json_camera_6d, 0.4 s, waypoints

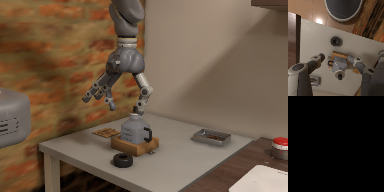R -55 29 981, -2 98 22, -90 -12 42, 70, tips 0 -47 176, 30 124 157, 0 45 178, -30 121 160. Base. Camera 420, 3 -98 -21
{"arm": {"position": [-0.055, 0.029, 0.981], "rotation": [-0.437, 0.185, -0.880, -0.899, -0.115, 0.422], "gripper": 0.070, "thumb": [0.000, -0.047, 0.176], "index": [0.030, 0.124, 0.157], "middle": [0.000, 0.045, 0.178], "ring": [-0.030, 0.121, 0.160]}, "base": [0.000, 0.000, 0.000]}

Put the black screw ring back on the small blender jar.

{"arm": {"position": [-0.063, 0.143, 0.985], "rotation": [-0.408, 0.186, -0.894, -0.913, -0.112, 0.393], "gripper": 0.070, "thumb": [0.000, -0.047, 0.176], "index": [0.030, 0.124, 0.157], "middle": [0.000, 0.044, 0.178], "ring": [-0.030, 0.125, 0.157]}, "base": [0.000, 0.000, 0.000]}
